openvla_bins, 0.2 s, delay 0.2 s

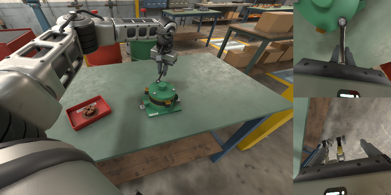R 347 118 173, 0 73 68, 83 38 -41, 110. L 80 -127 593, 4 61 79, -84 -41 35, 17. Base. Head 34 43. Camera 1270, 0 -73 -68

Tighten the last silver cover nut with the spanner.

128 128 128 128 128 128 255 128 128 128 128 128 128 0 128 128 128 128 128
